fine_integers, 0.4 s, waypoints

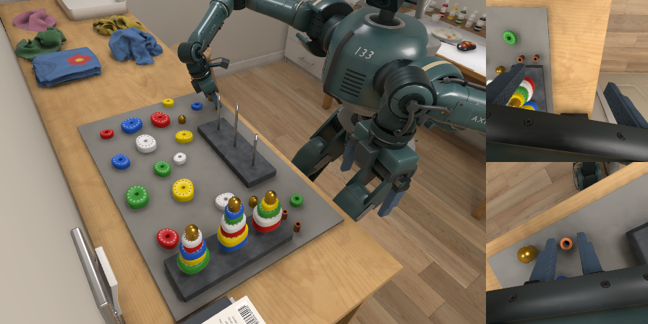R 393 -266 39, -41 2 -91, 5 100 0, 29. L 312 369 239, 0 0 -100, 0 100 0, 110. Base. Camera 716 672 700, -31 -65 -69, -93 37 6
39282,-26600,3938,-678,-27196,-165,2871,31227,36906,23870,6,31412,3,11000,0,0,0

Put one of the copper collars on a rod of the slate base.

39292,-26648,2943,-678,-27203,-169,0,31231,36910,23866,5,31412,3,11000,-11,-19,-1
